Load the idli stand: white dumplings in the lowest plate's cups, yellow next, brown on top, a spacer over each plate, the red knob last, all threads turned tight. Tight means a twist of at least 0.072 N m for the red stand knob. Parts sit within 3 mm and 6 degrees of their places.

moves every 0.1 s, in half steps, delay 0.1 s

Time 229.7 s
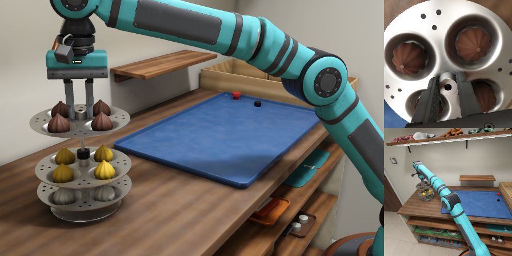C521 R447572454500600500402500479024

R504508499
R504506499
hold
R504498501
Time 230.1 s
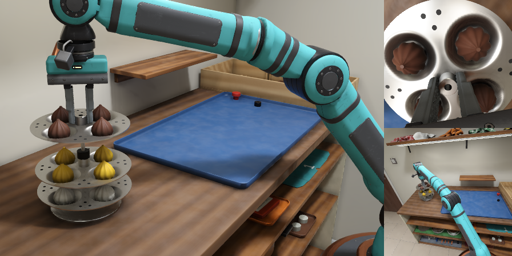C521 R447575454500600500402500479024

hold
hold
hold
hold
R502518499
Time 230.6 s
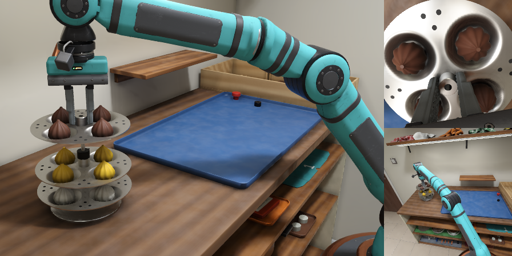C521 R447575454500600500402500479024

R502542499
R502554501
R504546501
R504528501
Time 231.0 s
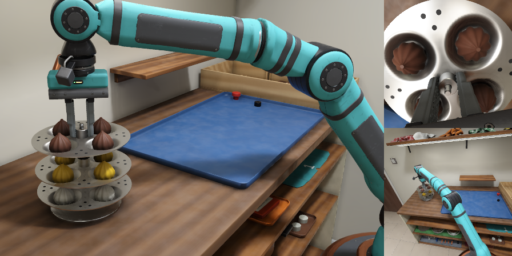C521 R446583454500600500402500479024

hold
hold
hold
R502498499500500500527
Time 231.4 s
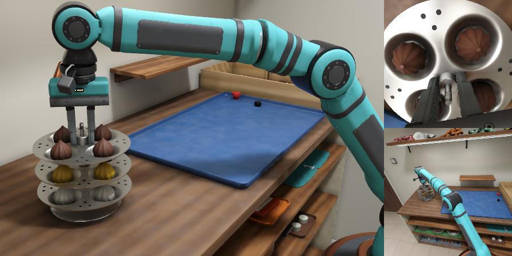C521 R447585454500600500402500479024

hold
hold
hold
R502478501
